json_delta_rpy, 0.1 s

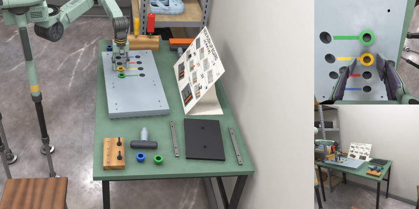R 558 -164 70, 0 0 -100, -98 19 0, 54. Base. Camera 90 -1765 1197, 31 70 -64, 93 -35 6

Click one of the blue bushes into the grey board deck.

{"arm": {"position": {"x": 0.6, "y": 16.3, "z": 6.2}}}
